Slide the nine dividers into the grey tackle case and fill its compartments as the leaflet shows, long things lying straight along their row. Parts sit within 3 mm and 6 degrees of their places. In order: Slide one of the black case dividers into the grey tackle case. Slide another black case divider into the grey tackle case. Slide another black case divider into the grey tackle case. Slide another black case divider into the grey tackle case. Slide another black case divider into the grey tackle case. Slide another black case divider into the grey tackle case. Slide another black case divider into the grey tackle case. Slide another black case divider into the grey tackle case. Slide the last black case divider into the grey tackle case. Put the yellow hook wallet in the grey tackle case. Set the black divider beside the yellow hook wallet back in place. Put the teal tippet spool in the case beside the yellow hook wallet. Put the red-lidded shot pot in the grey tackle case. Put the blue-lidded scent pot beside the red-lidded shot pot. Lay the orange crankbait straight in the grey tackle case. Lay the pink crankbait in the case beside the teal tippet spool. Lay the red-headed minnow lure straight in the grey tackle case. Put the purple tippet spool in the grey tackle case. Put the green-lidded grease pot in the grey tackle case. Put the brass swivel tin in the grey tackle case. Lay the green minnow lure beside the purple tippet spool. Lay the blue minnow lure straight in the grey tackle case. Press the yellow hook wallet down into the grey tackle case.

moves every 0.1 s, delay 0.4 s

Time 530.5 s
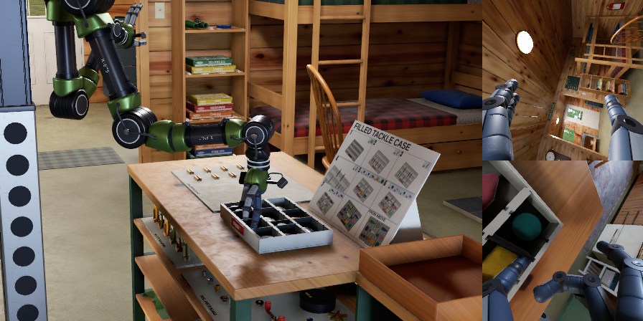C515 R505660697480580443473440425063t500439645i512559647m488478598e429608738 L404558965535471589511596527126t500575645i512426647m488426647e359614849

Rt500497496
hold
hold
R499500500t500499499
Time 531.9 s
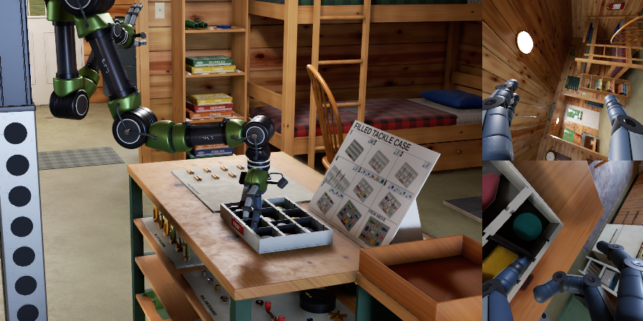C515 R505660697480580443474440425062t500440644i512559647m488478598e429608739 L404558965535471589510596527126t500575645i512426647m488426647e359614849

hold
hold
hold
hold
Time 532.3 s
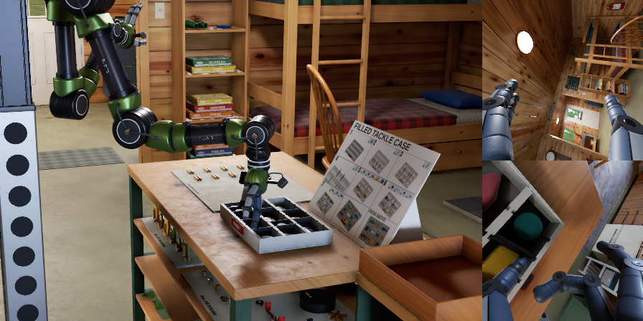C515 R505660698480580443474440425062t500439644i512559647m488478598e429608739 L404558965535471589510596527126t500575645i512426647m488426647e359614849

R500497501498500501500
R500495502495500501500
R501494503491500503500
R501494504488500504500
R502495506486500505500
R501495506485500505500
R501496505487500504500
R500497504490500503500
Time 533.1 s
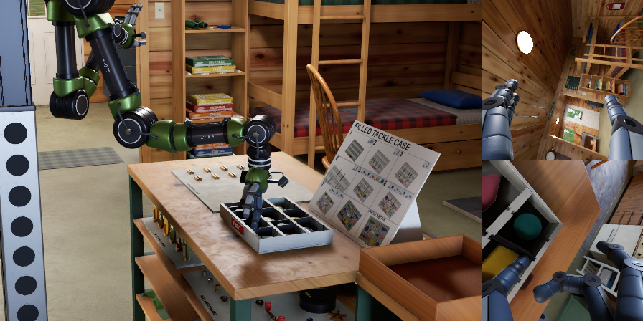C515 R506659698479578441474437427063t500439644i512559647m488478598e429608739 L404558965535471589510596527126t500575645i512426647m488426647e359614849

R500499502494500502500
R500500501
R499501500
R499502499
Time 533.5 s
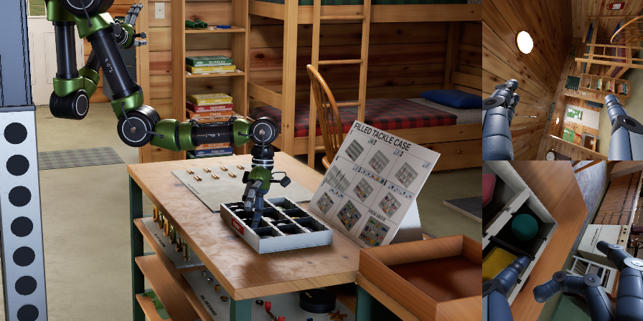C515 R506658699475567430478425437063t500439644i512559647m488478598e431608742 L404558965535471589510596527126t500575645i512426647m488426647e359614849

hold
hold
hold
hold
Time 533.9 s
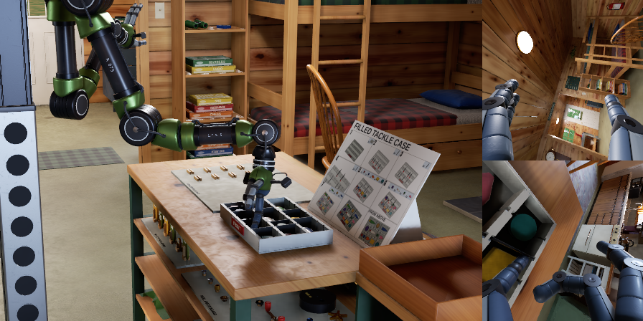C515 R507657700474561425480421443063t500439644i512559647m488478598e432607743 L404558965535471589510596527126t500575645i512426647m488426647e359614849

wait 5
R499500500
R500500501
hold
hold
R499499501
R499499501
hold
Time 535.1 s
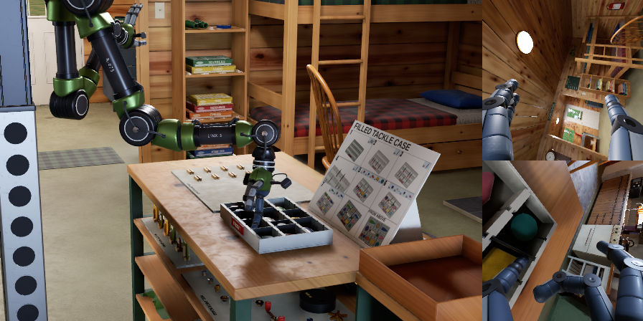C515 R506658700474561425480421442063t500439644i512559647m488478598e432607743 L404558965535471589510596527126t500575645i512426647m488426647e359614849

R499500501
hold
hold
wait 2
R500500501
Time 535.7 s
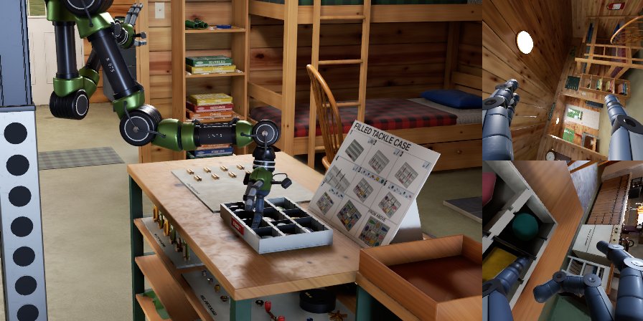C515 R507658701474561425480421443062t500440644i512559647m488478598e432607743 L404558965535471589510596527126t500575645i512426647m488426647e359614849

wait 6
R499498499
R499497499
R499493499
R499488500
R499483500
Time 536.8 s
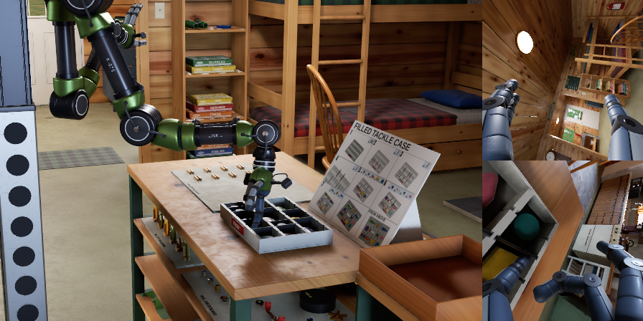C515 R507658701474561425480421443061t500441644i512559647m488478598e432607743 L404558965535471589510596527126t500575645i512426647m488426647e359614849

R498480500
R499481500
R499483499
R499486499
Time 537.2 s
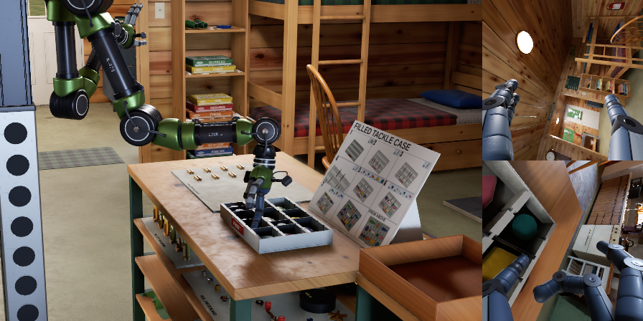C515 R507656701474561425480421442063t500439644i512559647m488478598e432607743 L404558965535471589510596527126t500575645i512426647m488426647e359614849

R499490499
R499491500
R499490501
R500488506501500498500
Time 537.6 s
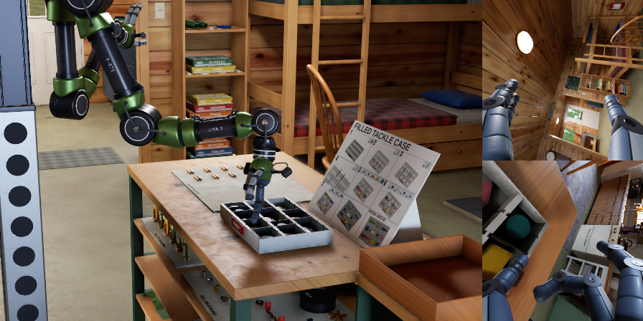C515 R507650701474561425480421442063t500439644i512559647m488478598e432607743 L404558965535471589510596527126t500575645i512426647m488426647e359614849

R501485512502500496500
R502480522503500494500
R503475529504500492500
R504470535505500490500
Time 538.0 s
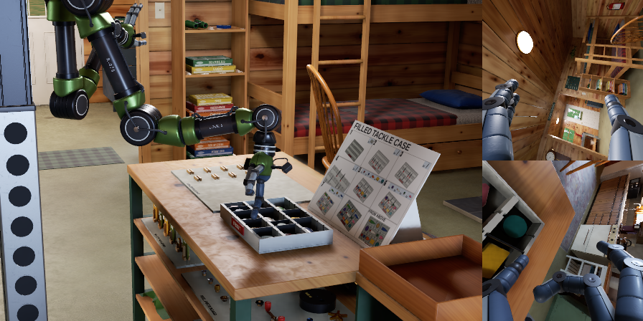C515 R507647701474561425480421442063t500439644i512559647m488478598e432607743 L404558965535471589510596527126t500575645i512426647m488426647e359614849

R505468538506500489500
R505466539506500489500
R505467540507500489500
R504467539506500489500
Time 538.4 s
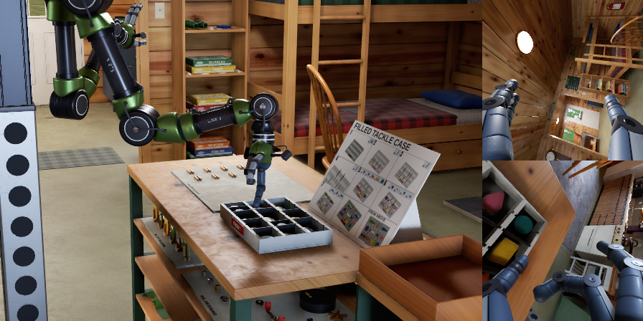C515 R508642706477564427476424440063t500439644i512559647m488478598e431608744 L404558965535471589510596527126t500575645i512426647m488426647e359614849

R504469537506500489500
R503474531505500491500
R503479524504500493500
R501487514
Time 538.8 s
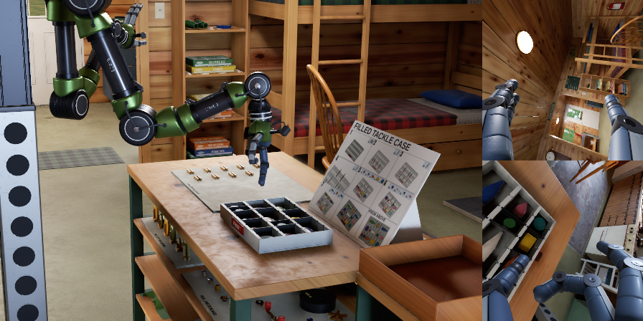C515 R510630721487572432466433435063t500439644i512559647m488478598e430608747 L404558965535471589510596527126t500575645i512426647m488426647e359614849

hold
hold
hold
Rt500508502i500492500m500513524
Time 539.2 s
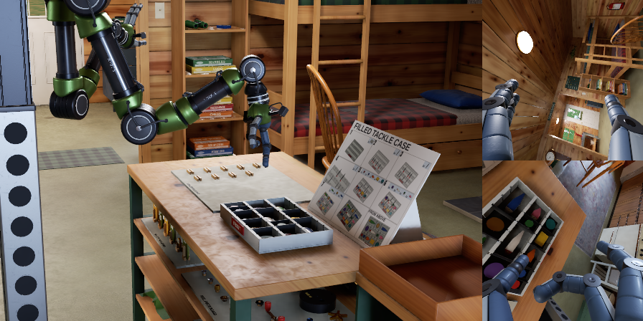C515 R512623730494576436460439431063t500439644i512559647m488478598e431608749 L404558965535471589510596527126t500575645i512426647m488426647e359614849

Rt500500502i500501500m500570550
Rt500493501i500510499m500588544
Rt500484501i500514501m500574524
Rm500544500
Ri500505500m500518497
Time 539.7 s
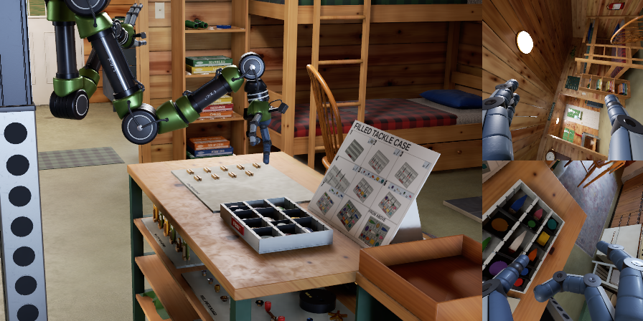C515 R512621732495577436459440431061t500440644i512558647m488480603e431608749 L404558965535471589510596527126t500575645i512426647m488426647e359614849

Rt500496499i500505499m500509497
Rm500504499
hold
Rm500501500
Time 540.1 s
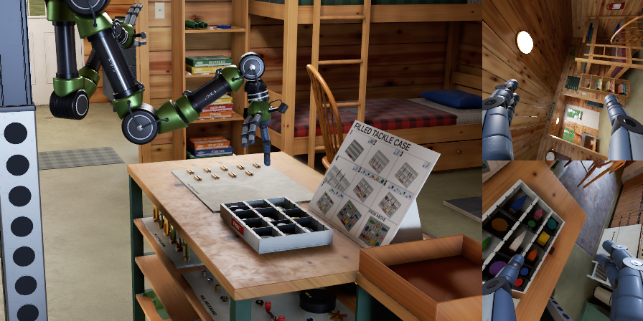C515 R512621732495577436459440431117t500431646i512568647m488561649e431608749 L404558965535471589510596527126t500575645i512426647m488426647e359614849

hold
hold
hold
hold
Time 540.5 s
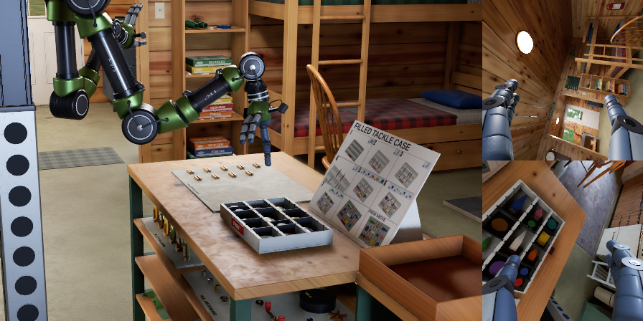C515 R512621732495577436459440431126t500425645i512574647m488574646e431608749 L404558965535471589510596527126t500575645i512426647m488426647e359614849

hold
hold
hold
hold
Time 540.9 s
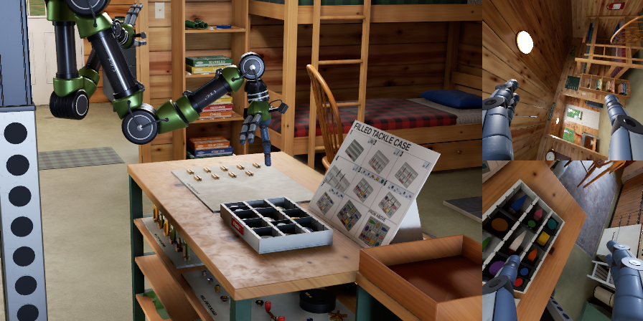C515 R512621732495577436459440431126t500425645i512574647m488574647e431608749 L404558965535471589510596527126t500575645i512426647m488426647e359614849

hold
hold
hold
hold
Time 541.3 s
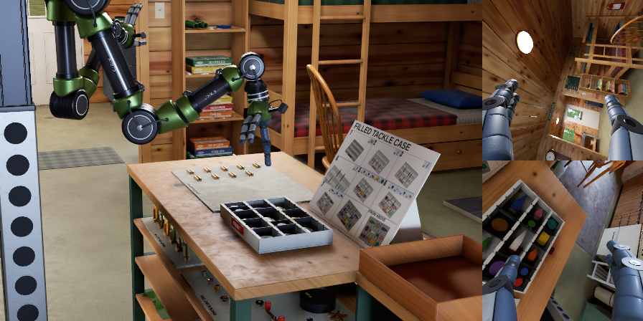C515 R512621732495577436459440431126t500425645i512574647m488574647e431608749 L404558965535471589510596527126t500575645i512426647m488426647e359614849

done
